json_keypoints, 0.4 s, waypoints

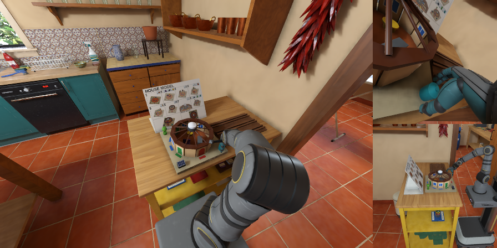R 340 -260 52, -1 -1 -100, 76 -65 0, 60, tips 13 4 105, 18 76 105, 3 76 105. Base. Camera 15 122 614, 68 -33 -65, -43 -90 0
{"arm": {"points": [341.3, -258.7, 171.9, 310.3, -233.8, 51.8, 370.6, -285.9, 51.9], "thumb": [12.7, 3.6, 104.5], "index": [18.1, 76.2, 105.2], "middle": [3.2, 75.6, 105.2]}, "base": [0.0, 0.0, 0.000]}

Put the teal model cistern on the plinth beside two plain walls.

{"arm": {"points": [341.6, -258.1, 188.8, 311.0, -233.6, 68.8, 370.5, -285.0, 68.8], "thumb": [12.7, 4.0, 104.5], "index": [18.1, 74.9, 105.2], "middle": [3.2, 75.0, 105.4]}, "base": [0.1, -0.2, 0.000]}
